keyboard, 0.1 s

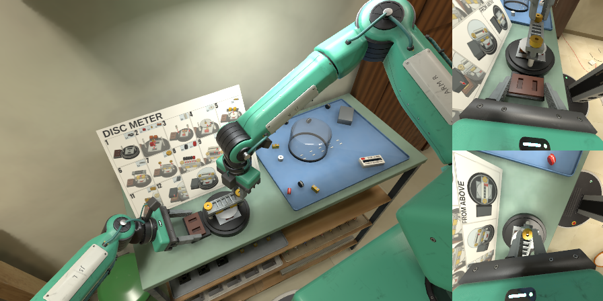R -9 662 404, 0 100 0, 73 0 -68, 20. L -150 734 342, 75 57 34, 41 0 -91, 72. Base. Camera 763, -5 76 64, 100 7 0

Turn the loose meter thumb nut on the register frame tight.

R> z15 L> x10
